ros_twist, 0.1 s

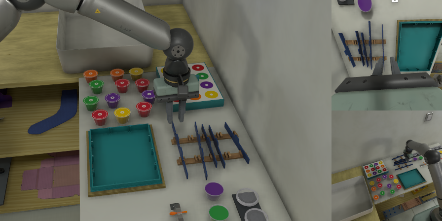R 652 -28 142, 0 0 -100, -100 -7 0, 20. Camera 471 -909 843, 14 79 -60, 99 -17 1

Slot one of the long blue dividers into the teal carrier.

twist: {linear: {x: 0.028, y: 0.020, z: -0.047}, angular: {x: 0.00, y: -0.01, z: -0.21}}
gripper: {position: 0.020}
